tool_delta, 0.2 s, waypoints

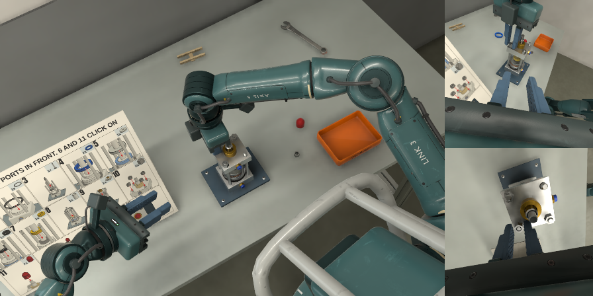R -115 863 475, -1 100 0, 42 1 -91, 18. L -216 795 314, 59 47 66, 74 0 -67, 28. Base. Camera 1019, -10 88 47, 99 11 0

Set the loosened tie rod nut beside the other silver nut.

R500500500500500500484 B500500500
